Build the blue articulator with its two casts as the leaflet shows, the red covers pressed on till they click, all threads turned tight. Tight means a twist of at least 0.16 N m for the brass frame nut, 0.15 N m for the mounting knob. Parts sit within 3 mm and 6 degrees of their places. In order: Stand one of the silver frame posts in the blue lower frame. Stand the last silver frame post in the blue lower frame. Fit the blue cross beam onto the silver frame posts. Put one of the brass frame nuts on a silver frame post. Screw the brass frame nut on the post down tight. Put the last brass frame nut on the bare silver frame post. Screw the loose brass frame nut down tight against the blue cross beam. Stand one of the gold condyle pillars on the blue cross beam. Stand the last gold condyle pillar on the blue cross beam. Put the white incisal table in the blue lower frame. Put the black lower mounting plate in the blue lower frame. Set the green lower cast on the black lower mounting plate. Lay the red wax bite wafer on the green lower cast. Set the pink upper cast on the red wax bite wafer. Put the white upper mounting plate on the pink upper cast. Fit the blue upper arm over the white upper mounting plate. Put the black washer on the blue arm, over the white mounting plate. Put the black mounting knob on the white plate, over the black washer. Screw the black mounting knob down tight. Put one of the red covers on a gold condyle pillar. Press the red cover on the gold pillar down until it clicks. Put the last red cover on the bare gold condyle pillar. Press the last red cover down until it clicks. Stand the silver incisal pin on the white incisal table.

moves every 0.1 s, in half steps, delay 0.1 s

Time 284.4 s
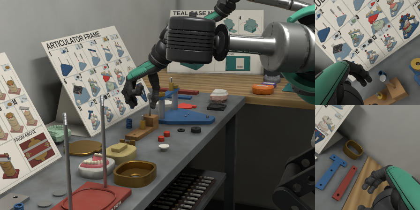C515 R542576722500600500408500539030t515524624i524569625m506570625r490540566l478539559e647544702 L489599607501600500591499459035t515478624i524429626m506429626r490460566l478461560e516539512

L500548500t500491500i500512500m500512500
L500546500500500500500t500491500i500506500m500506500
L502538498t500492500i500506499m500505499
L502522500t500498499m500503499
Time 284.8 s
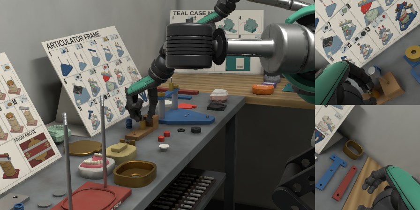C515 R542576722500600500408500539030t515524624i524569625m506570625r490540566l478539559e647543702 L489609608501600500591499459012t515467624i524440626m506441626r490460566l478461560e515542513

L500510500t501495498i499506499m500506498r500500497l501499498
L500506500t501491496i499506498m500507497
Lt501489496i499506498r500500497l501499497
Lt501488496i499506498m499506497r500500497l501500497
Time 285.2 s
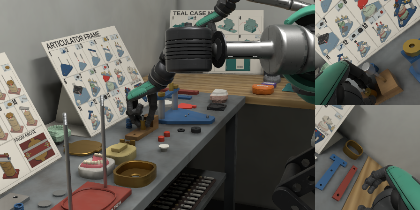C515 R542576722500600500408500539030t515524624i524569625m506570625r490540566l478539559e647543702 L488611608500600500591500459008t515466623i524443625m506443625r490460563l479460557e515543513

Lt501486496m499507497r500500497
Li498506498r500500497l500500498
Lr500500497l500500498
Ll500500498
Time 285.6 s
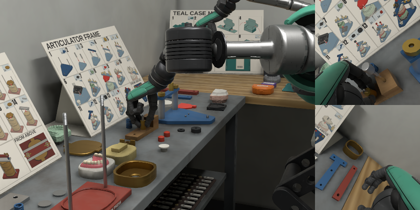C515 R542576722500600500408500539030t515524624i524569625m506570625r490540566l478539559e647543702 L488611608500600500591500459008t515466624i523443625m506443625r490460560l479460554e515543513

Lr500499497l500499498
hold
hold
L500500498i499507497r500499499l500499499
L500494498
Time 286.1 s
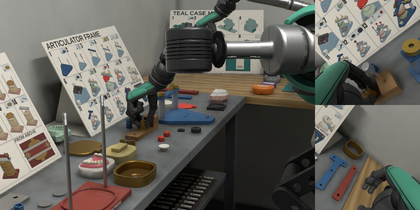C515 R542576722500600500408500539030t515524624i524569625m506570625r490540566l478539559e647543702 L488611608500600500591500459008t515466624i523443625m506443625r490459557l478459552e515543513

L500482498
L500466500r500499499
L502454502
L502446502
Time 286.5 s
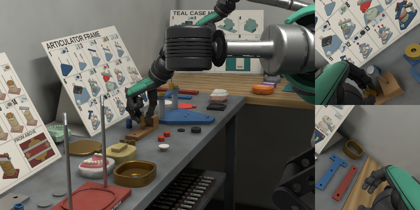C515 R542576722500600500408500539030t515524624i524569625m506570625r490540566l478539559e647543702 L489605608501600500591499459008t515466624i524443625m506444625r490458556l478458551e516541513

L503430506e504464500
L507414511
L511406515
L512410521
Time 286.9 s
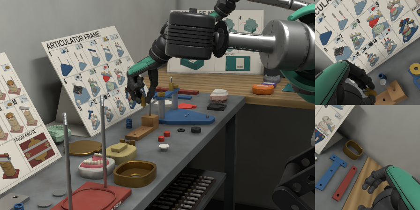C515 R542576722500600500408500539030t515524624i524569625m506570625r490540566l478539559e647543702 L490589610501600500591499459008t515466624i524443625m506444625r490458556l478458551e517534513

L519432538
L530460553e498474552
L540492570e496484568
L544512578e497494580
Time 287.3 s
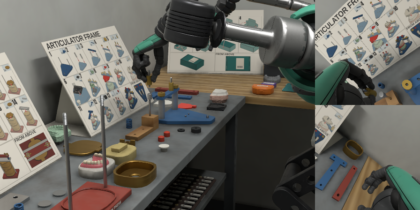C515 R542576722500600500408500539030t515524624i524569625m506570625r490540566l478539559e647544702 L495580620501600500591499459008t515466624i524443625m506444625r490458556l478458551e516529523

L547524582e501500586
L546528578502500502500
L537528563
L526524544
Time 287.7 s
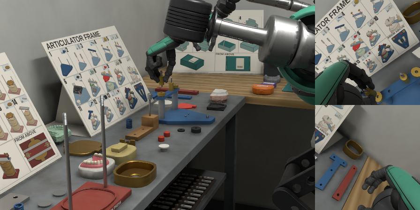C515 R542576722500600500408500539030t515524624i524569625m506570625r490540566l478539559e647544702 L504585636500600500591500459008t515466624i524443625m506444625r490458556l478458551e516530540

L512516523
hold
hold
hold
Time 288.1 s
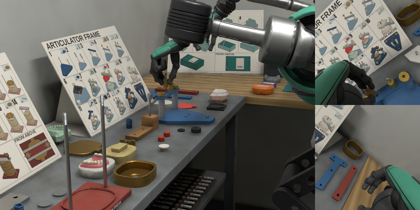C515 R542576722500600500408500539030t515524624i524569625m506570625r490540566l478539559e647544702 L505587639500600500591500459007t515466624i524443625m506444625r490458556l478458551e517531543

hold
L502498500
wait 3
L500502500
L498506500498500502500
L498510500
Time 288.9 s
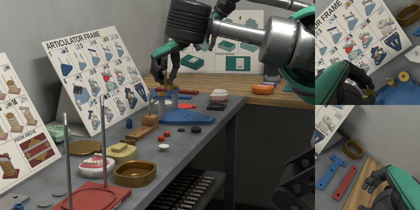C515 R542576722500600500408500539030t515524624i524569625m506570625r490540566l478539559e647544702 L506588639500600500591500459007t515466624i524443625m506444625r490458556l478458551e517531544

L498510500498500502500
L498510500498500502500
L498510500
L500508500
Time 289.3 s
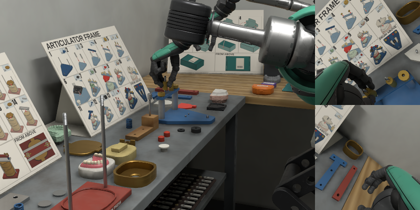C515 R542576722500600500408500539030t515524624i524569625m506570625r490540566l478539559e647544702 L505590639498600498591501459007t515466624i524443625m506444625r490458556l478458551e517532545

L500506500
L502506500
L500506500
L500506500
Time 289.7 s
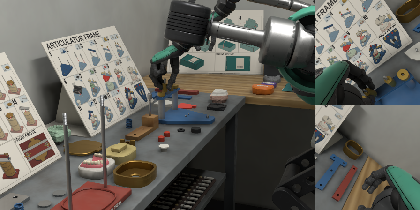C515 R542576722500600500408500539030t515524624i524569625m506570625r490540566l478539559e647544702 L505592639498600498591501459008t515466624i524443625m506444625r490458556l478458551e517533545

L500506500
hold
L500504500
L500504500
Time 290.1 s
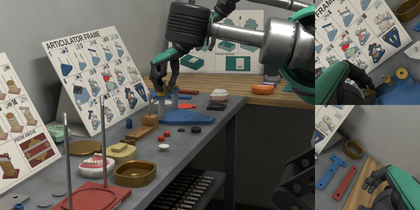C515 R542576722500600500408500539030t515524624i524569625m506570625r490540566l478539559e647544702 L505593639498600498591501459007t515466624i524443625m506444625r490458556l478458551e516533545

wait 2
Lt500493498i499503499m500503499
Lt500501500i500501500m500501500
Li500499500m500499500
Lt500501500i500498500m500498500
Lt500502500i500497500m500497500
Lt500502500i500497500m500497500
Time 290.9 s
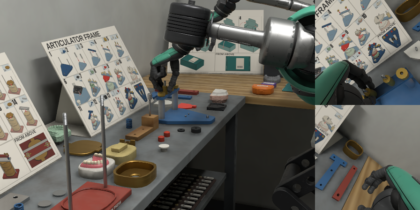C515 R542576722500600500408500539030t515524624i524569625m506570625r490540566l478539559e647544702 L505593639498600498591501459011t515468624i524441625m506442625r490458556l478458551e516534545

Lt500509500i500491500m500489500r500500503l500501501
Lt500514500i500486500m500484500r500501504l501503503
Lt500518500i500482500m500481500r500503505l501502505
Lt500516500i500483500m501483500r500501506
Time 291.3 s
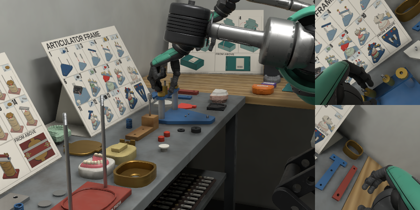C515 R542576722500600500408500539030t515524624i524569625m506570625r490540566l478539559e647544702 L505593639498600498591501459034t515478624i524430625m506429625r490459559l478461553e516534545

Lt500510500i500488500l500500502
Lr500499503l500500502
Lr500500502
Ll500500502
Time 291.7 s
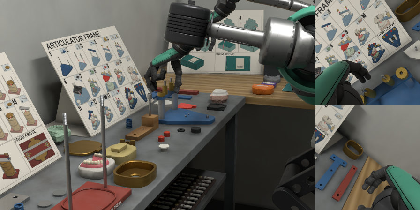C515 R542576722500600500408500539030t515524624i524569625m506570625r490540566l478539559e647544702 L505593639498600498591501459061t515491624i524415625m507415625r490460565l479461558e516534545

Ll500500502
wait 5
L502486498
L502464498e504478498
L501444492500502500500
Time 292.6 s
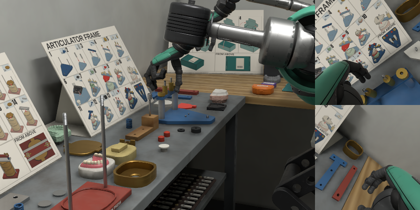C515 R542576722500600500408500539030t515524624i524569625m506570625r490540566l478539559e647544702 L505590639498600498591501459061t515491624i524415625m507415625r490460566l478461559e517532544

L498434478500504500500
L498452454500510500500
L496484427500516500500
L496516409500520498500e493508397
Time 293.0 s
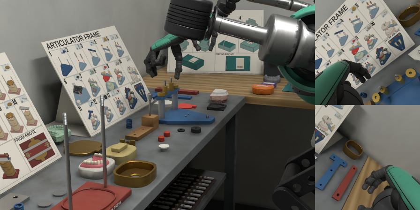C515 R542576722500600500408500539030t515524624i524569625m506570625r490540566l478539559e647544702 L505581630498600499588501453061t515491624i524415625m507415625r490460566l478461559e516529534

L494530403500520498500
L496534403500520500500
L496536403500520500500
L496536403500522498500
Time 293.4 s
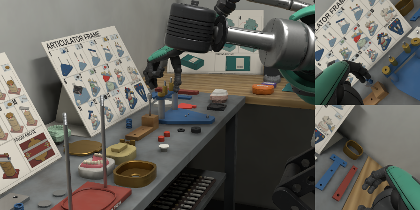C515 R542576722500600500408500539030t515524624i524569625m506570625r490540566l478539559e647544702 L504588610498600500580502441061t515491624i524415625m507415625r490460566l478461559e517533510

L496536401498522498500e538526387
L496536401498520498500e547522394
L496534401500520498500e559526395
L496534403500522498500
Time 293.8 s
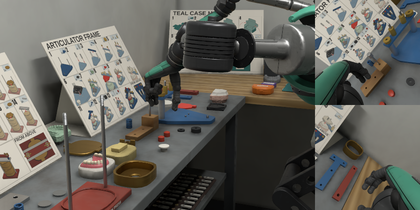C515 R542576722500600500408500539030t515524624i524569625m506570625r490540566l478539559e647544702 L504595592499600500572501430061t515491624i524415625m507415625r490460566l478461559e524538492

L496532403500522498500
L497532413500518498500
L498526430498514500500
L498516456498510500500
